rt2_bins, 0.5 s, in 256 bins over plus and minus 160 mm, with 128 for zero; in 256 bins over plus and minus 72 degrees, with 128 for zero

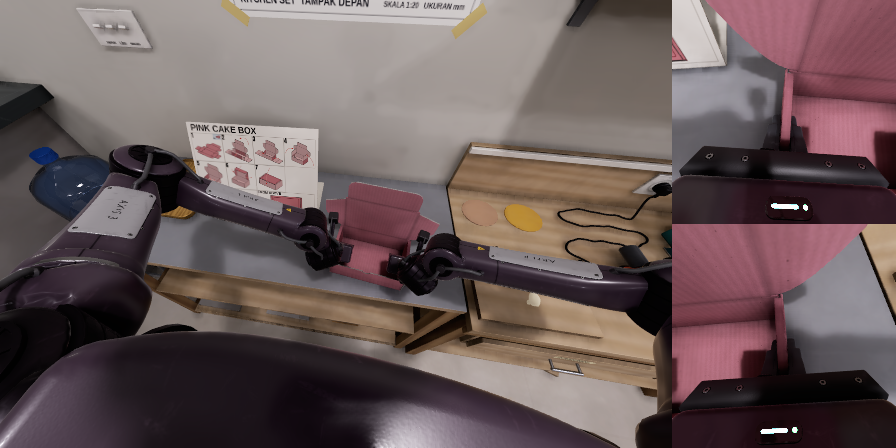R 469 -120 24, 56 -3 -83, -6 -100 0, 9. L 480 90 24, 58 -3 -81, -6 -100 0, 9. Base. Head 13 54. Camera 127 16 655, 57 13 -81, 22 -98 0

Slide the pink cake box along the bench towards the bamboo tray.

0 128 127 128 128 128 128 236 128 127 128 128 128 128 237 124 148 127 128 128
